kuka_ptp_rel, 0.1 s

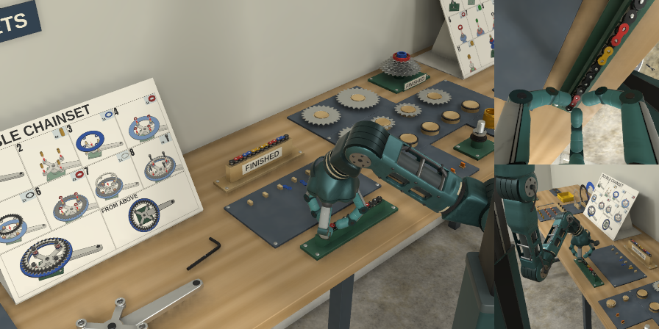R joints -83 -3 123 -24 -88 -147, 163 309 31, 0 0 -100, -72 -69 0, 19, tips 0 -18 136, 16 9 136, -15 9 136. Torso joints 732. Base. Camera -808 364 843, 82 9 -56, 9 -100 -3

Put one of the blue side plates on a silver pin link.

GRIP(22.4)
